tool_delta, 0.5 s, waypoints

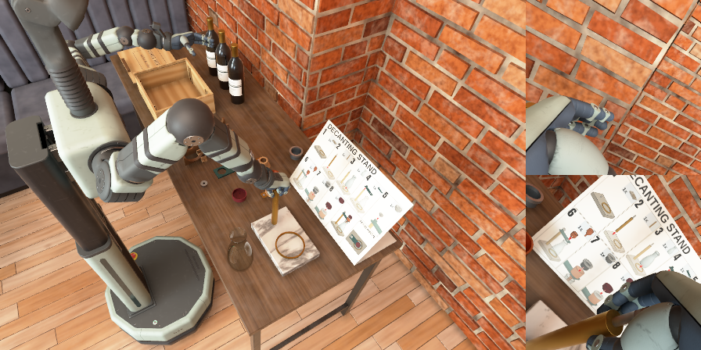R 53 898 647, 1 100 -1, 89 -1 45, 14, tips 12 24 105, 20 52 105, 6 50 105, -9 36 47. L -211 691 1143, 81 18 -56, -57 2 -82, 81, tips 13 10 103, 18 -89 104, 3 -89 105, -11 -90 102. Base. Camera 1112, 1 78 63, 100 -1 0

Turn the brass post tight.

R502500499499501610486t503512497i498493498m500495498r500500500 L500499499500500500500 B500500500
